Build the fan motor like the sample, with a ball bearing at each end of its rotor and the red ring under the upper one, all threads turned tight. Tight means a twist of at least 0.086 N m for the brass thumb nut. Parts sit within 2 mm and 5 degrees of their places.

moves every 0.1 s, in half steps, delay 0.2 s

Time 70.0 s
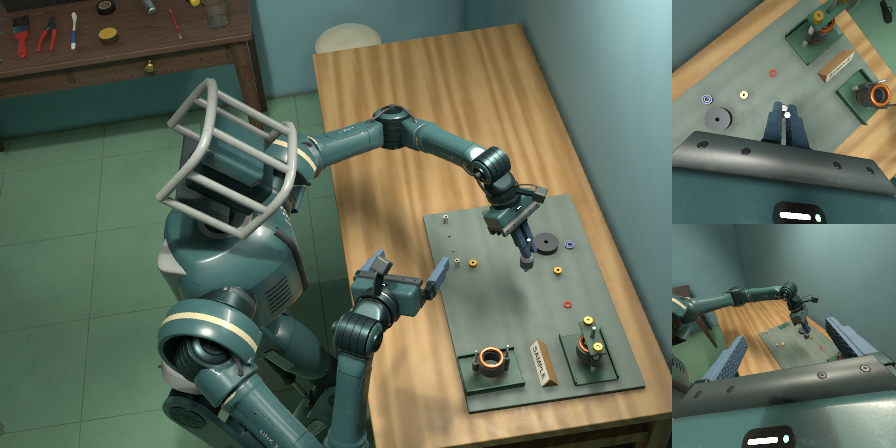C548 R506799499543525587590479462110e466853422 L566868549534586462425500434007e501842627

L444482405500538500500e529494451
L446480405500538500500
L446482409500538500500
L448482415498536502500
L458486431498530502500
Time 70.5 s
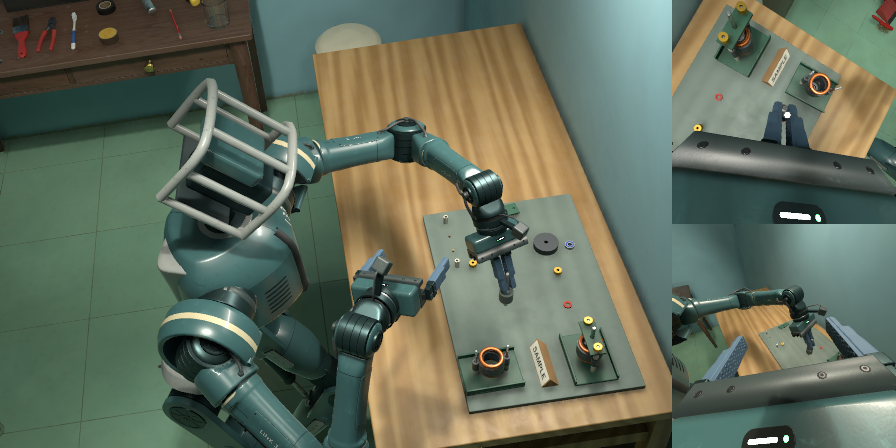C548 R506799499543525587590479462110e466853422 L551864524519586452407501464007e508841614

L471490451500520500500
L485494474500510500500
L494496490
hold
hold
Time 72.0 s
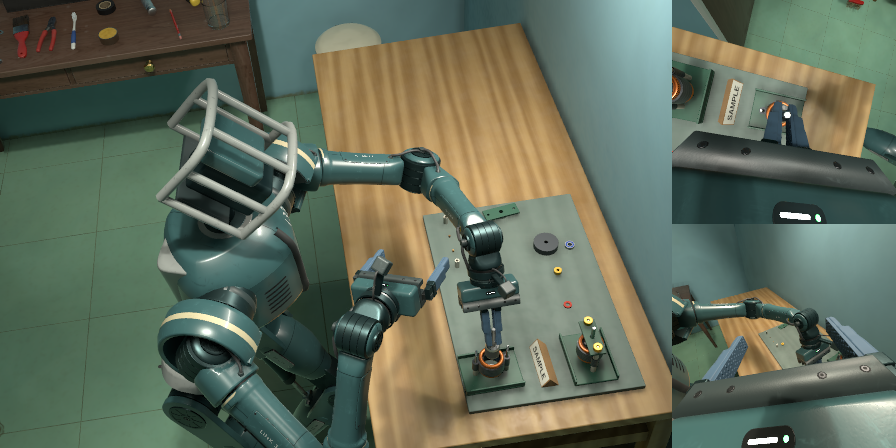C548 R506799499543525587590479462110e466853422 L542873499506586449401500487007e513845596

L498522502
hold
L500498500
hold
hold
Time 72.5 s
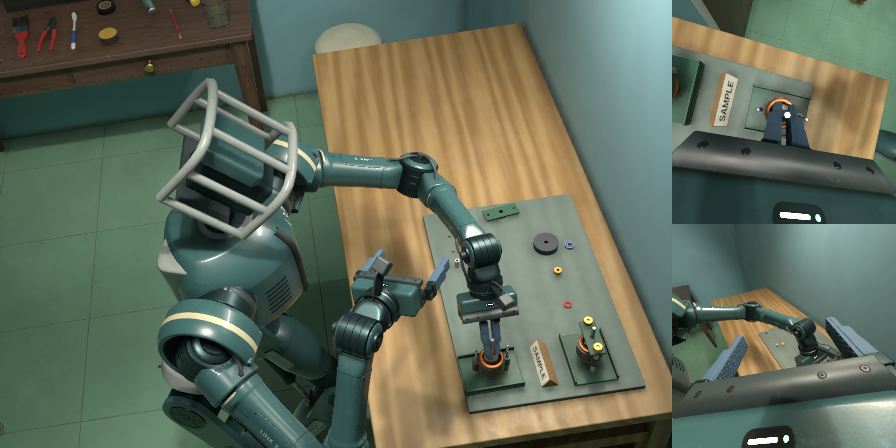C548 R506799499543525587590479462110e466853422 L542881499507586449401500487007e511849597

hold
hold
L500498498
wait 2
L500500500
L500502500
L500506500
L500508500
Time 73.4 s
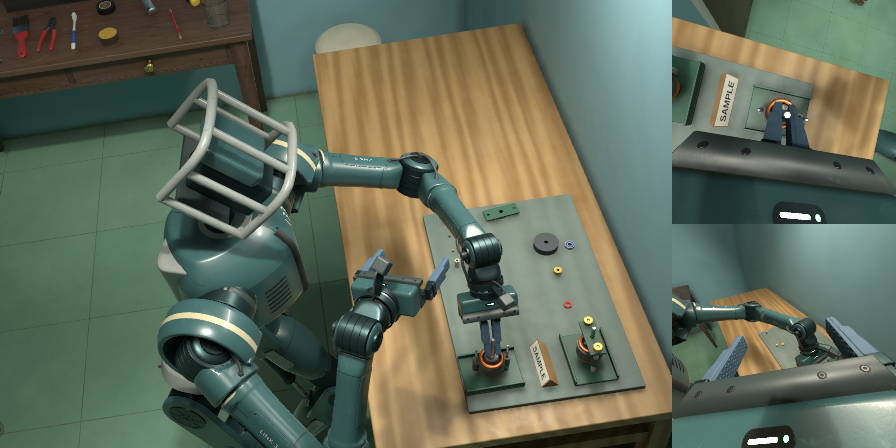C548 R506799499543525587590479462110e466853422 L542881499507586449401500487007e511849596

L500508500
L500506500
L500506500
L500506500
L500506500
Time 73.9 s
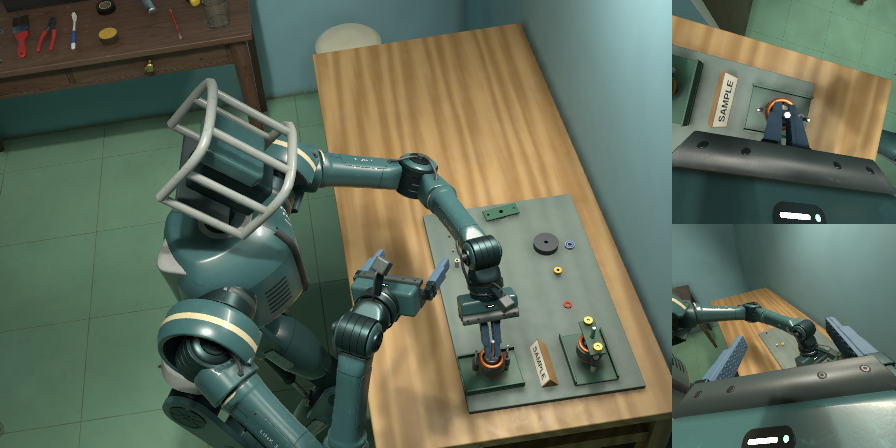C548 R506799499543525587590479462110e466853422 L542882499507586449401500487007e511850597

L500508500
L500498500
hold
hold
hold
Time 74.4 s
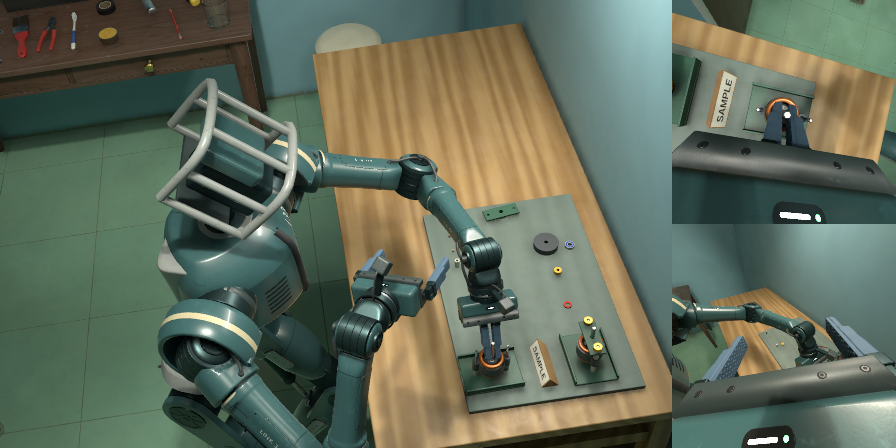C548 R506799499543525587590479462110e466853422 L542884499506586449401500487007e511851597

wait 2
L500500500
L500504500
L500508500
L498512500
L498512500
L500514500
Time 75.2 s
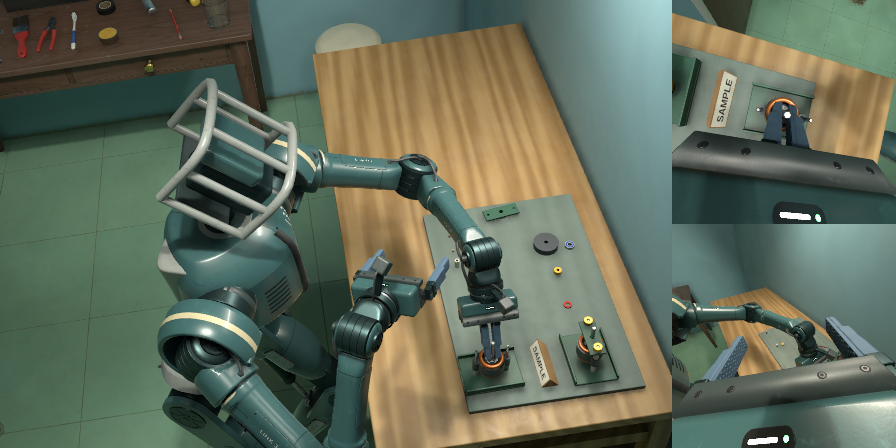C548 R506799499543525587590479462110e466853422 L542884499507586449401500487007e511851597

L500520500502500500500
L500524500
L502500500500500500500
L500500500
hold
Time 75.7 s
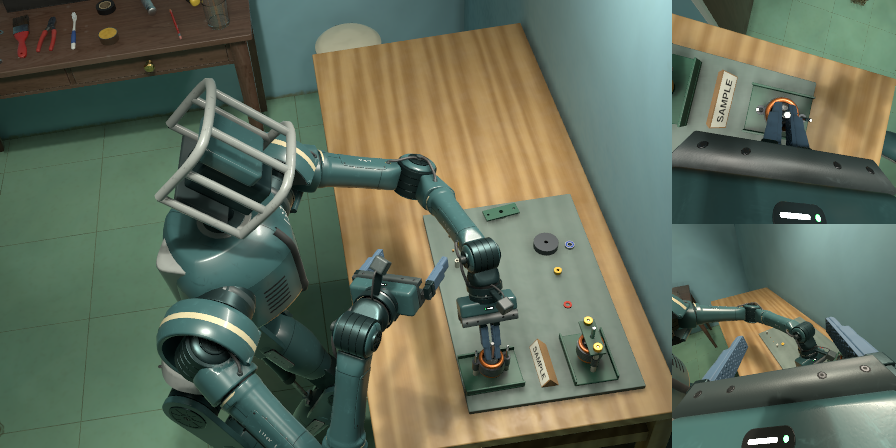C548 R506799499543525587590479462110e466853422 L542884499507585449401501487007e511851597

hold
hold
hold
L500502500502500500510
L500502500502500500506
hold
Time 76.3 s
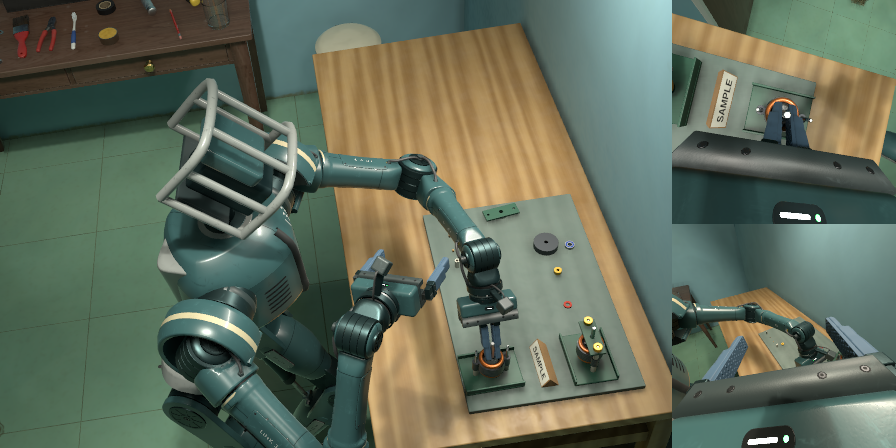C548 R506799499543525587590479462110e466853422 L542884499507586449401500487007e511851597

L500500500
L500496502
L498474514
L495450530
L495426544
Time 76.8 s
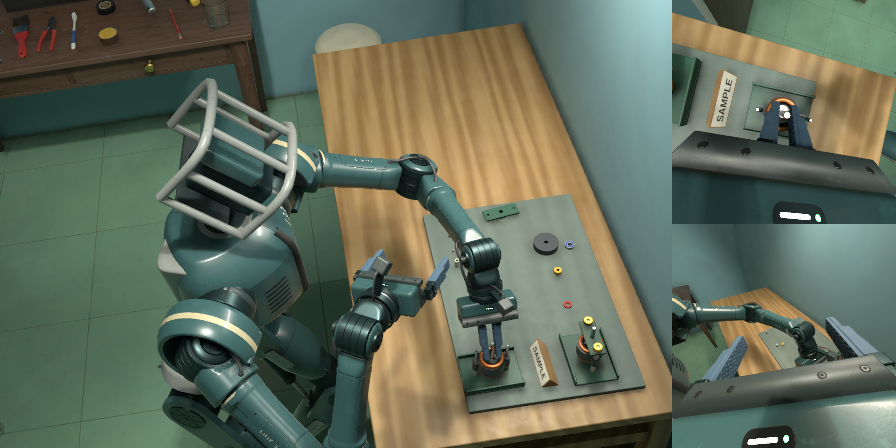C548 R506799499543525587590479462110e466853422 L542884500507586449401500487013e511851597

L501416554500498502529
L521432563500488502500
L542460569502476502500
L563500561502466502500
L573532550504462502500
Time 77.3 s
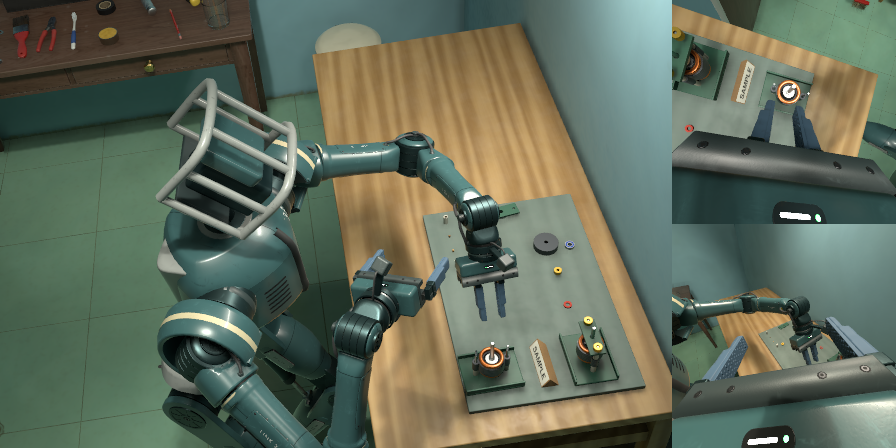C548 R506799499543525587590479462110e466853422 L544866514510586450402500481031e511843606

L577552542504462502500
L579554540504462502500
L577556540504462502500
L577554540504462502500
L577556540504460500500
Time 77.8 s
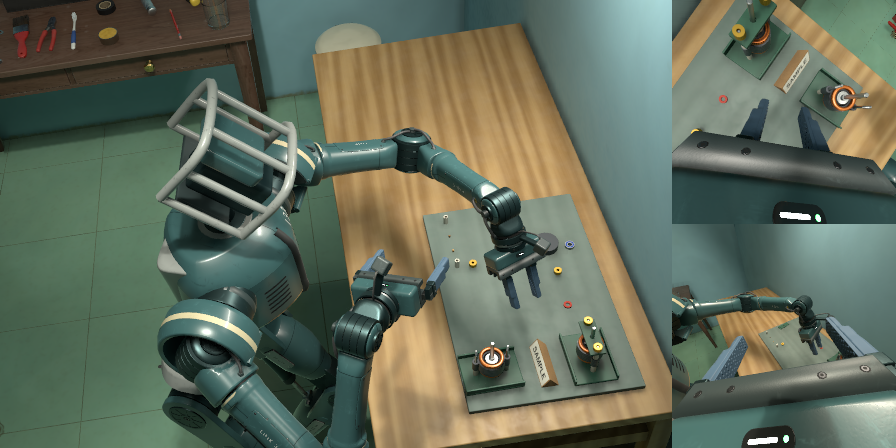C548 R506799499543525587590479462110e466853422 L564876526524588458414499449042e509844610

L577554540504460500500
L573554540504462500500
L567552538504464500500
L549550527502474500500
L530542515502484500500
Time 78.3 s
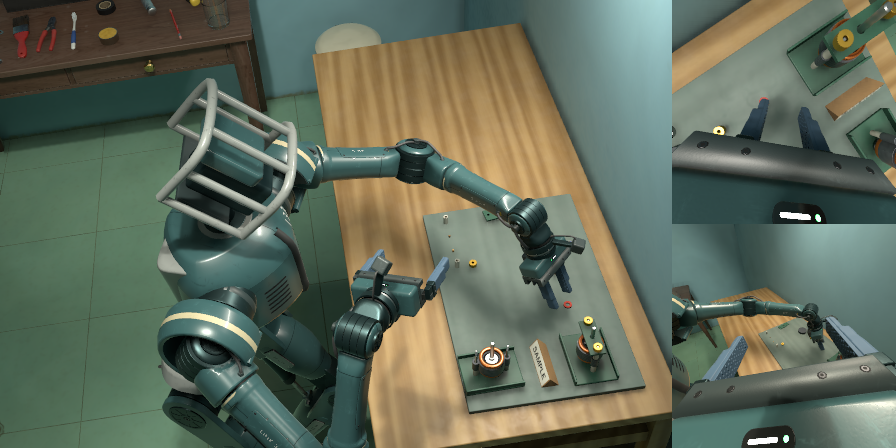C548 R506799499543525587590479462110e466853422 L585890536535589472437499422042e510846604

L512528506
hold
L500502500
hold
hold
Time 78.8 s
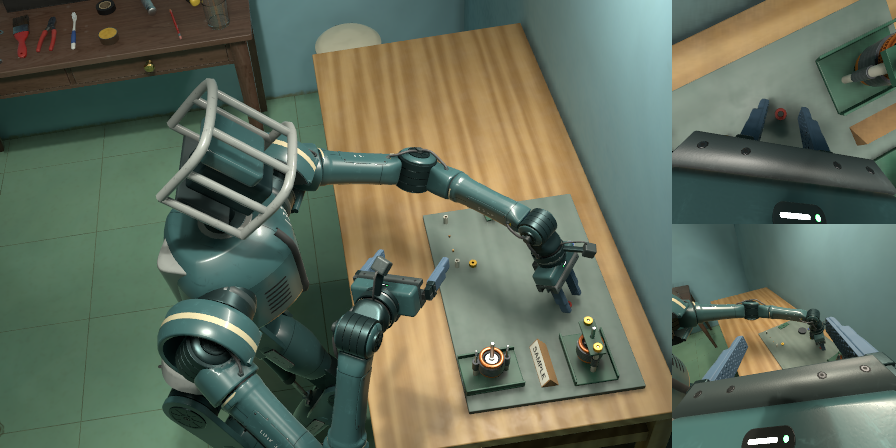C548 R506799499543525587590479462110e466853422 L590898539537590476446500416042e511848600

L500502500498500500490
L500504502
L500506502
L500506502500500498500
L500506502
L500504502
L500506500
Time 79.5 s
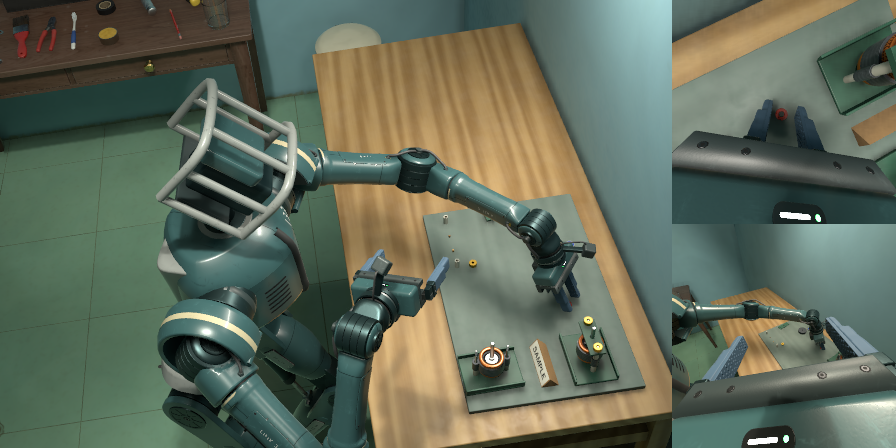C548 R506799499543525587590479462110e466853422 L590899539537589475446500416032e511849600

L500508500
L500508500
L500508500
L500508500
L500508500
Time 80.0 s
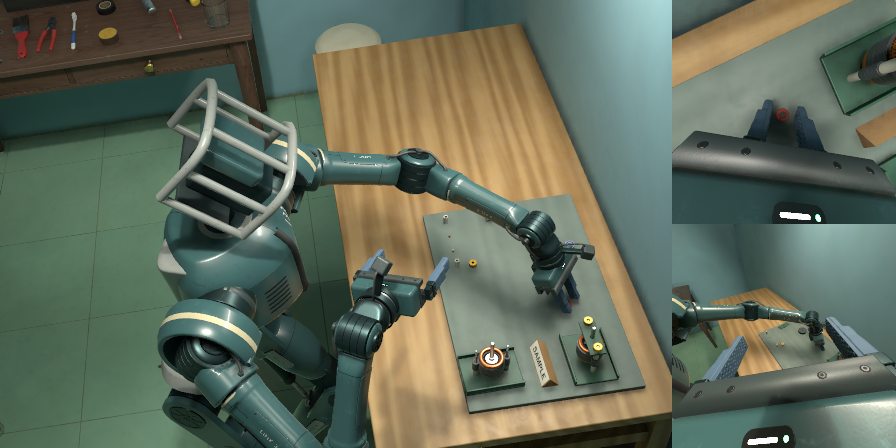C548 R506799499543525587590479462110e466853422 L590900540538589476446500416032e510850600

L500500500
hold
hold
hold
hold
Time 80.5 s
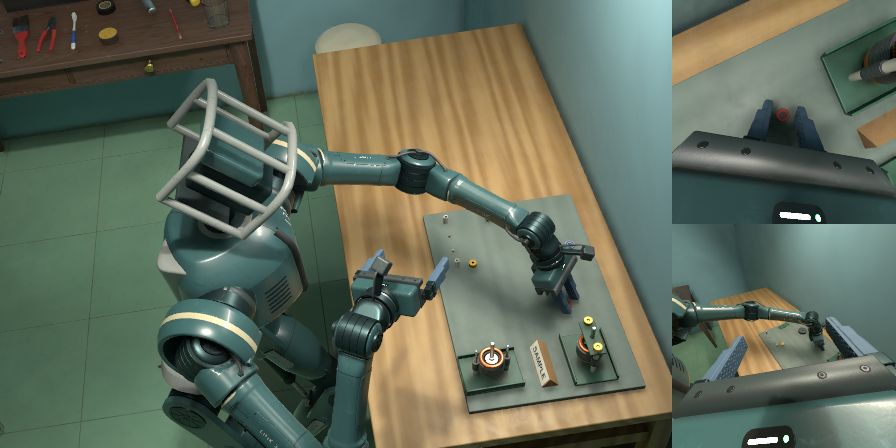C548 R506799499543525587590479462110e466853422 L590901540538589476446500416032e510850600

hold
hold
L500500500500500500481
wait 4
L500500500500500500496
hold
hold
L496474496500502500500
L488450490500506500500
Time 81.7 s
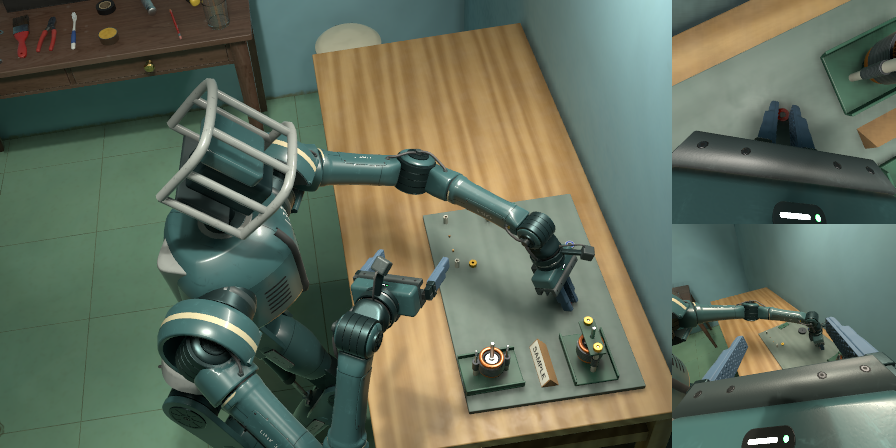C548 R506799499543525587590479462110e466853422 L590901540538589476446500416016e510850600

L467440473500518500500
L445446457500530502500
L435454448500536502500
L433458444500536500500
L431460444498536500500
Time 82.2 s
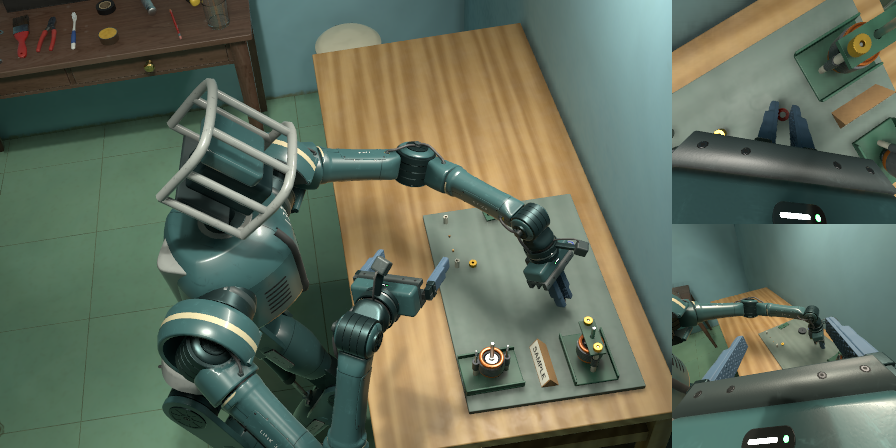C548 R506799499543525587590479462110e466853422 L583890534534589471436500423016e511847603

L429462446498538502500
L429462446500538502500
L429462444500538502500
L429462444500536500500
L429460446500536500500
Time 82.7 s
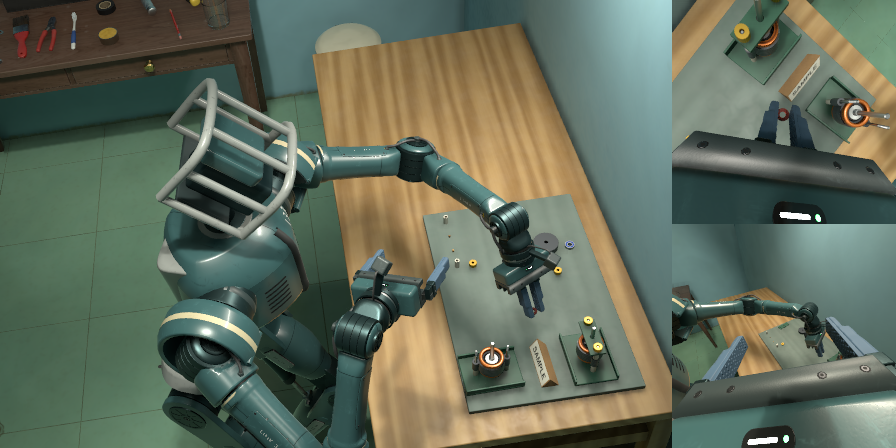C548 R506799499543525587590479462110e466853422 L565879520523589461414500449016e511845604

L431462448500536502500
L437468453498534502500
L453488463498526500500
L470506479500516500500
L486512490
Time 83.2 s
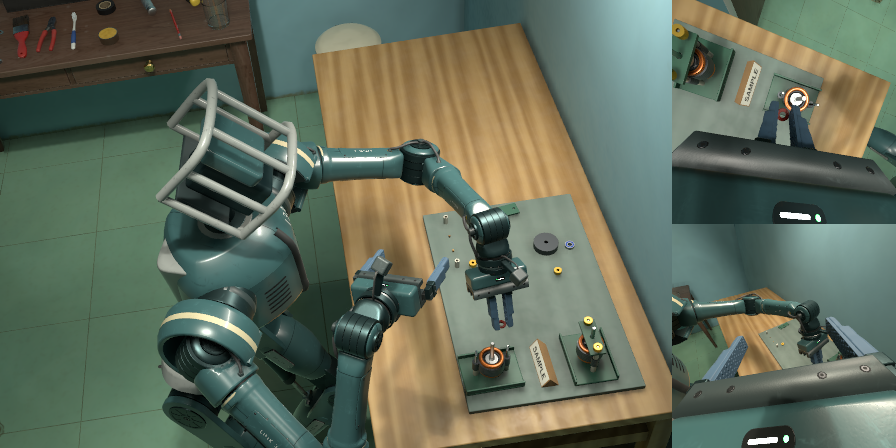C548 R506799499543525587590479462110e466853422 L546870507509589456402500480016e513842598

L494508496500502502500
hold
L500500500500500500500
hold
hold
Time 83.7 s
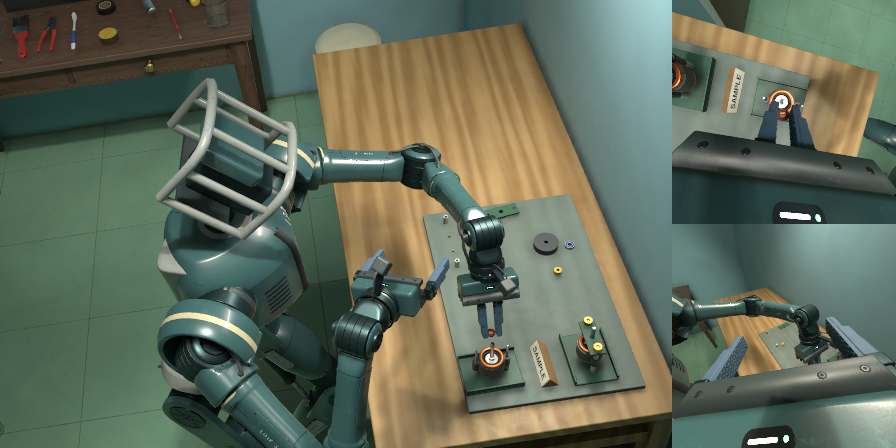C548 R506799499543525587590479462110e466853422 L542871504505589456401499488016e513843597

L502500498
L502502494
L500502490
L500502490
L500500490
L502500488
L502500488
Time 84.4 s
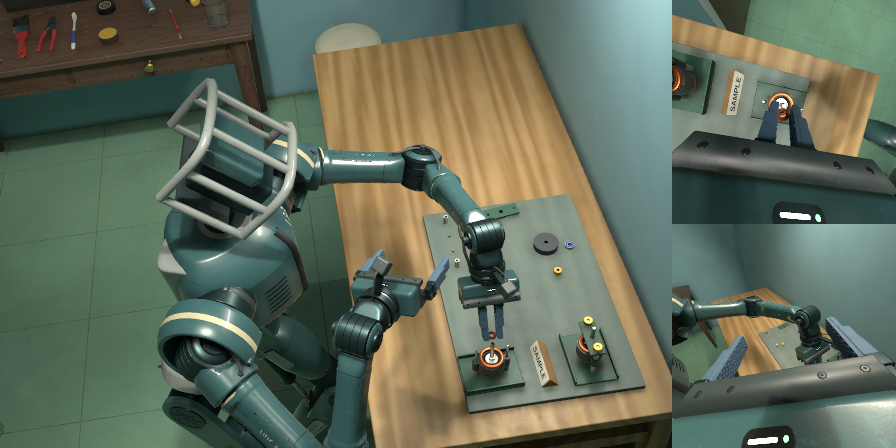C548 R506799499543525587590479462110e466853422 L542871502505589456401500487016e514843595

L500502490
L500502492
L500502496
L500504498
L500506500
